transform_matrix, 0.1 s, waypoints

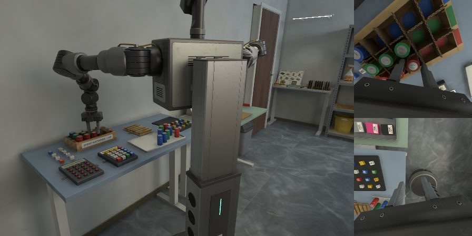R 403 -400 219, 0 1 -100, -78 -63 0, 42. L 540 407 80, 0 0 -100, -39 -92 0, 42. Base. Camera -767 511 545, 85 -43 -30, -45 -89 1
right matrix: 0.631 -0.776 0.001 0.403 -0.776 -0.631 0.006 -0.400 -0.004 -0.004 -1.000 0.219; gripper: 0.042
left matrix: 0.920 -0.391 0.002 0.540 -0.391 -0.920 -0.002 0.407 0.003 0.001 -1.000 0.080; gripper: 0.042
base: 0.000 0.000 0.000

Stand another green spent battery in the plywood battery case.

right matrix: 0.634 -0.774 -0.002 0.402 -0.774 -0.634 0.003 -0.399 -0.004 -0.001 -1.000 0.219
left matrix: 0.919 -0.394 -0.001 0.540 -0.394 -0.919 0.003 0.407 -0.002 -0.002 -1.000 0.086
